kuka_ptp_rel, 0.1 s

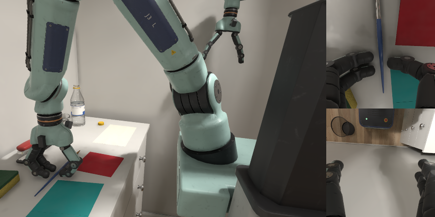R joints -44 28 5 80 -50 107 -72, 443 77 1258, 0 0 -100, 0 100 0, 152, tips 0 -92 177, 15 90 178, -15 90 178. L joints -26 -27 -116 126 -58 33 26, -21 632 852, 0 0 -100, 1 -100 0, 23, tips 0 24 158, 15 -22 159, -15 -22 159. Torso joints 531. Camera -444 293 1237, 95 5 -29, 8 -99 9

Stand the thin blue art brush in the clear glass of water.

L: PTP_REL {A1 0.33, A2 0.13, A3 0.37, A4 0.00, A5 0.26, A6 0.16, A7 -0.30}
L: GRIP(15.9)
L: SET_thumb({thumb_x 0.0, thumb_y -1.5, thumb_z 0.0})
L: SET_index({index_x 0.0, index_y 1.5, index_z 0.0})
L: SET_middle({middle_x 0.0, middle_y 1.5, middle_z 0.0})
